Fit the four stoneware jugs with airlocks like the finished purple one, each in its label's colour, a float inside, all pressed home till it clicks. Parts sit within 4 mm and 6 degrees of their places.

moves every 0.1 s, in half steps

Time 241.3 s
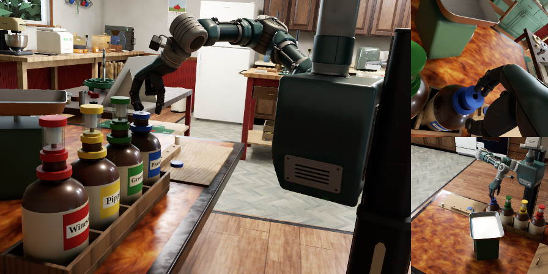C514 R468546498500600500414500552046t515516624i524577625m506578625r490540566l479538558e548495544

R508512493
R502518495l500500501
R500520496500500500500
R501528497i500501501
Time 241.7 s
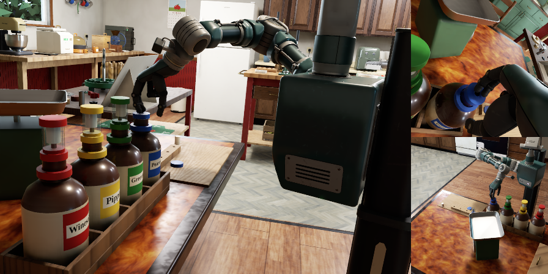C514 R469547498498600501415498552046t515516624i524577625m506577625r490540566l479539559e548496545

R503536497
R503544497i500502501m501502501
hold
Ri500503501
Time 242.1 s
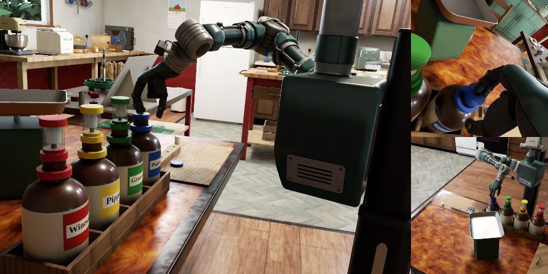C514 R469548498495600501415495552045t515516624i523576625m506577624r490540566l478539559e548496545

Rm501502502
Rm501503502
Ri501504502
R501528497m501503503
R501506497
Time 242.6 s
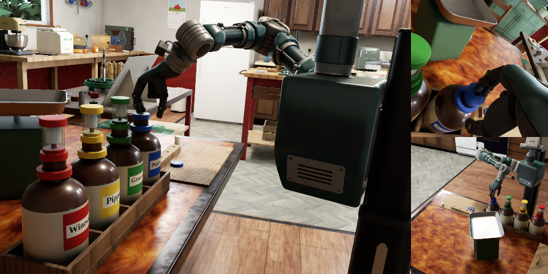C514 R469548497495600502415495552046t515516624i524577625m506577625r490540566l478539559e549496545

R499480509
R497454527e525484503
R500454551499502496500i500499499m500500499
R503488574499506498500i499498499m500498499
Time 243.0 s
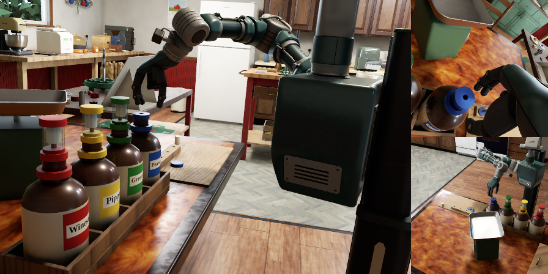C514 R469541503499600500415499552048t515516624i524580626m507579627r490540566l478539559e552494546

R499530588500508500500i499498499m499498499
R496554591500508500500
R498564584500508500500
R498568580500510500500e528540523
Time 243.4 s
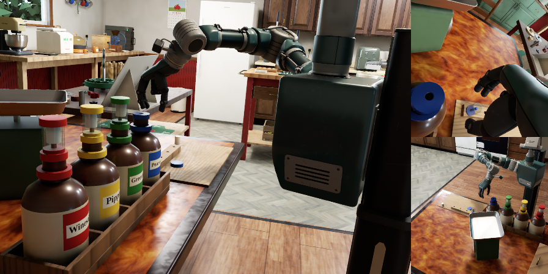C514 R468550521500600500418500557046t515516624i523578625m506577626r490540566l478539559e559503552

R499572575500510500500e524536519
R498574574500508500500
R499580569502508499500
R498582563503508501500
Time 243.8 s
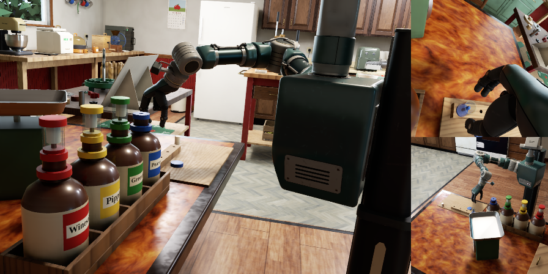C514 R468565537500600499421501562046t515516624i523578625m506577626r490540566l478539559e563511556

R500576549501508502500
R501560536
R500540522e501516504
R501518508
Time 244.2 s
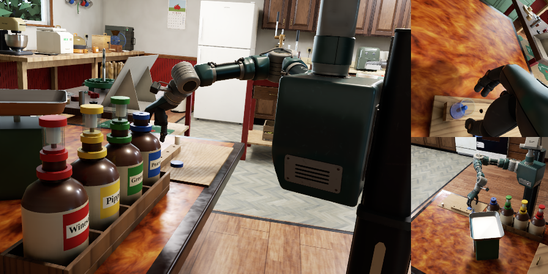C514 R467579546500600499424500565046t515516624i523578625m506577626r490540566l478539559e564517557

hold
R501498497500502500500
hold
hold
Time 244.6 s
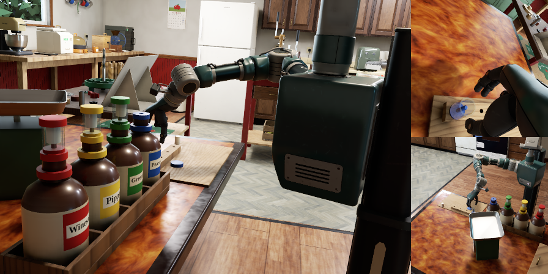C514 R467579546500600499424500565046t515516624i523578625m506577626r490540566l478539559e564517557

R501518497502500499500t500503500i500497500m500497500
R499536498t500504500i500498500m500497499
R499550498t500502500m500498500
R499546498t500503500i500498500m500498500
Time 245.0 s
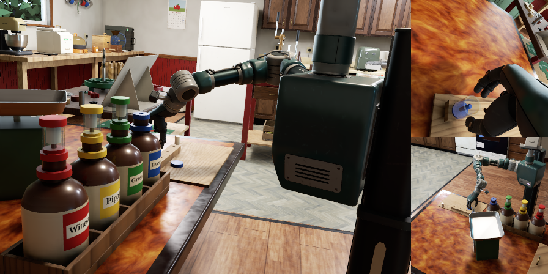C514 R467585547500600500424500565041t515519624i523576625m506575625r490540566l478539559e563520557

R500538496t501500500i500499500m501500500
R500526496t500499500
R501514497t500499500m500501500
hold
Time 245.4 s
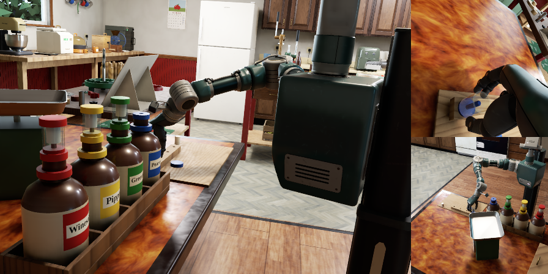C514 R467591546500600500424500565041t515519624i523574625m507575625r490540566l478539559e562522558

hold
Rt500503500i500497500m500497500
Rt500509500i500492500m500491500
Rt500503500i500497500m500497500
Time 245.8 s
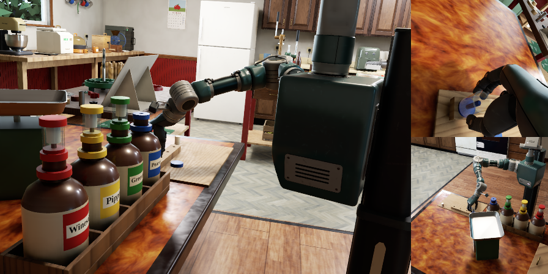C514 R467591546500600500424500565032t515523625i524570626m506569625r490540566l478539559e562523558

Rt500506499i500498499m500498499r500500499l500501499
Rt501508498i500497499m500498499r500500497l501500497
Rl501501497
Ri499495499m500497499r500500497
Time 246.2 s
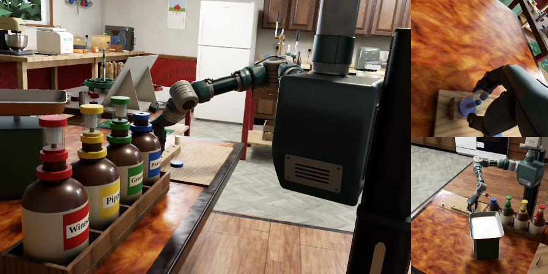C514 R467591546500600500424500565030t515525624i524571625m506569625r490540563l479540557e562523558

Rt500507499i499494499m500496499r500500497l501501498
Rl500500498
Rm500497499r500500497l500500498
R499484498e502488499
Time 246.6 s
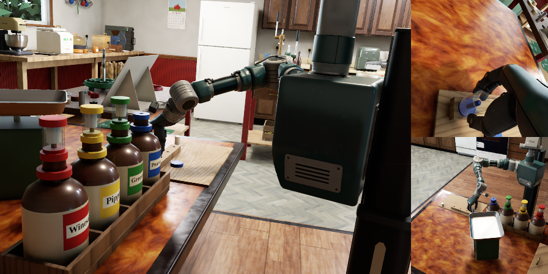C514 R467591546500600500424500565030t515524624i524570625m506568625r490540560l479540554e562523558

R499460498t501508498r500501497l500501498e504480499
R499428492e507468497
R501406480502498499500e507462495
R498394467502496499500r500501499l500501498e503454492
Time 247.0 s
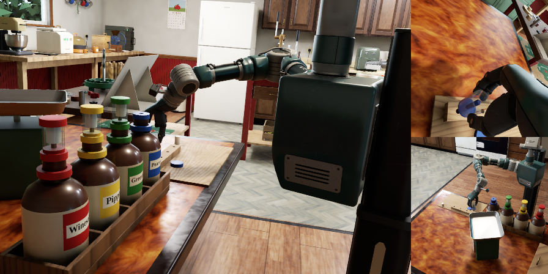C514 R467576544500600501424500564029t515525624i524570625m506568625r490541557l478541552e563517557

R497392452500494500500t501505499i500496499m500499500l500501499e496454489
R496396444500492500500r500502500e491454486
R495400438500492500500r500501501l501499501e487454483
R494402434500492500500
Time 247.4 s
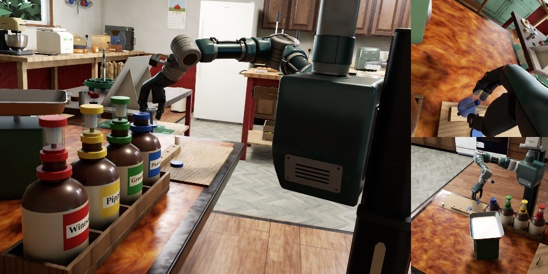C514 R466556533500600500420499561030t515524624i524570625m506568625r490542558l479541552e562507554

R494406429499492498500
R493408426499492498500
R493412421500492500500
R493420415500492500500e470450466
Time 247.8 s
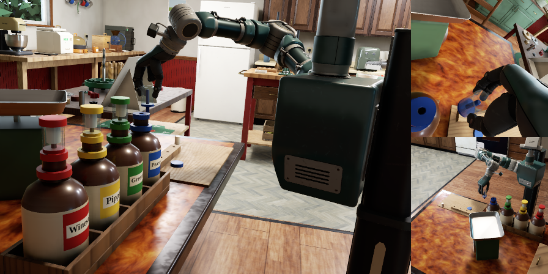C514 R465537518500600500417500556030t515524624i524570625m506568625r490542558l479541552e557498549

R494430410500492500500
R492450413500494500500
R493480426500496500500
R496500450
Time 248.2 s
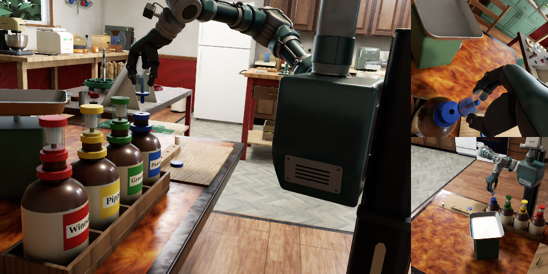C514 R463529502500600500415500553030t515524624i524570625m506568625r490542558l479541552e550490542

R499504475500498500500
hold
hold
R501500497
R501502497
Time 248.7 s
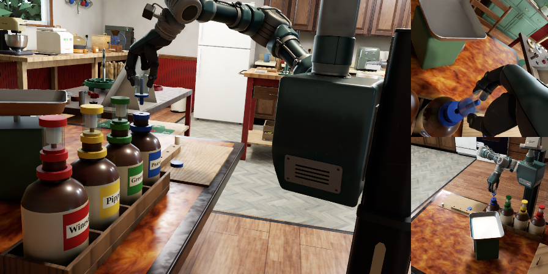C514 R463530501500600500415500552030t515524624i524570625m506568625r490542558l479541552e548490541

R501510497501500502500
R504520499501500504500
R504524499501500504500t502505499l500500501
R504520499
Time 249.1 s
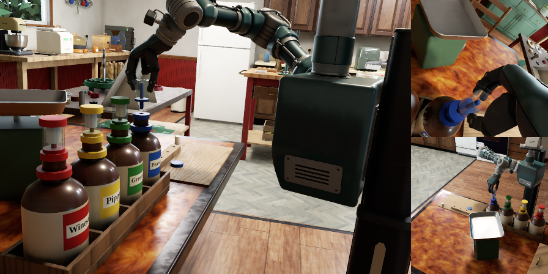C514 R464533501498600501415498552030t515524624i524570625m506568625r490542558l479541552e549491542

R501520497
R501522497e501504504
R501522497
R501520497
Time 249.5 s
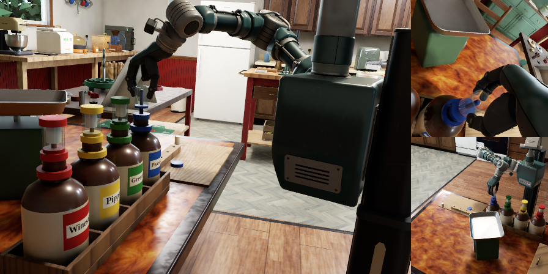C514 R464537501498600501415498552030t516524624i524570625m506568625r490542558l479541553e549492543

R500520496
R500516496t500504500i499497500
Rt500501500i500499500m500499500
R501502497t500499500i500501500m500501500
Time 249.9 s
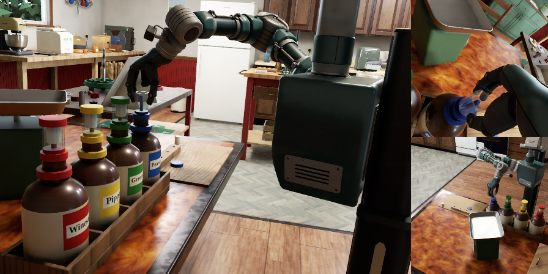C514 R464541501498600501415498552030t516524624i524571625m506568625r490542558l479541553e548493543

Rt500499500m500502500
Rt500498500i500502500m500503500
Rt500497500i500503500m500503500
hold
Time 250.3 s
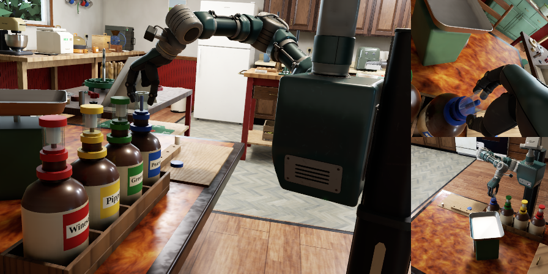C514 R464541501498600501415498552035t516522624i524573625m506571625r490542558l479541553e548493543

Rt500498500m500503500r500498503l500500502
Rr500498504
Rm500502500r500499502
R501496497t499499500r500500502l500500502
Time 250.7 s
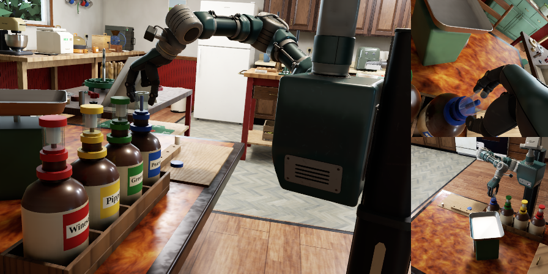C514 R464541501498600501415498552039t516520624i524574625m506574625r490540561l478541555e548493543

R500476496499500498500r500500502
R499456496499500496500t499503500i500497500m500498500r500500505l501498504
R500452496t500505500i500495500m500496500
R500464496t500505500i500495500m500496500
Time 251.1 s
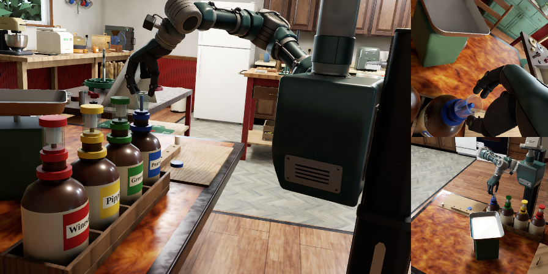C514 R464534501500600500415500552035t515522624i524572625m506572625r490540566l479539559e548491542

R500482496t500504500i500495500m500496500l500500501
Rt500504500i500495500m500496500
R501498497t500504500m500496500
Ri499498500m500499500r500500499l500500499
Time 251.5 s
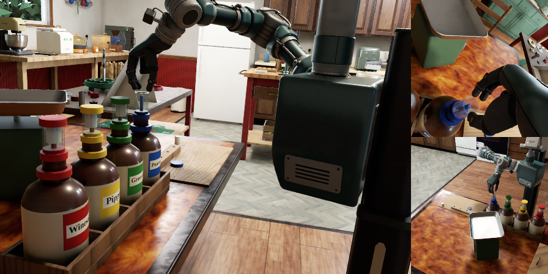C514 R464532500500600500415500552024t515527624i524566625m506567625r490541566l479539560e548490542

Rt500501500i500498500m500499500l500501500
Ri500499500l500501500
Rt500505499i500497500m500497500l500500499
Rt500502500i500499500m500499500l500499500
Ri500499500
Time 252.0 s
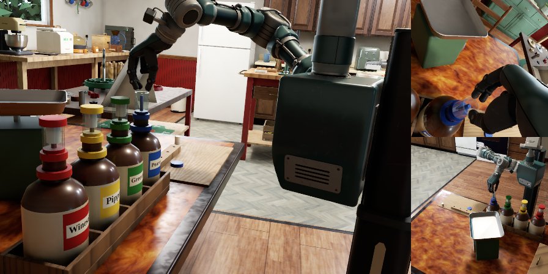C514 R464532500500600500415500552018t515531624i524563625m506565625r490540566l478539559e548490542

R501500497t500505499i499497499m500498499r500500499l500500499
R501504497t500501500i500499500m500499500r500500501l501500500
R501508497t500504499i500498500m500498500r499500500l501500500
R501514497t500498501i500502501r500500501l500500501
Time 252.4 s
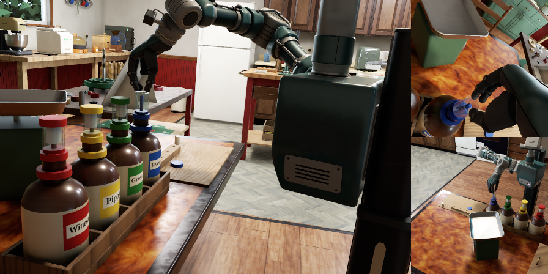C514 R464533501500600500415500552013t515534624i524561625m506564625r490540566l479539559e548491542

R501516497
R501522497i500502500
R501530497t500497500e496506501
R499538498t500496501i501503501
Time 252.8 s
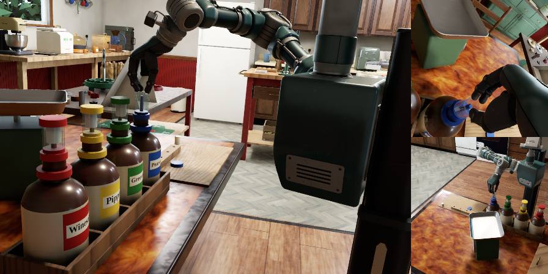C514 R464533500498600500415498552014t515532624i523560624m506562624r491540566l478539560e548491542

R499544498500500496500i501504501m500501501
R499546498t500496501i501504501
R499546498t500494502i501504501m500500501
Rt500495502i501503501m500501501
Rt500501500i500499500m500499500r500500499l501500499
Rt501505499i500498499m500497499r500500497l501500497
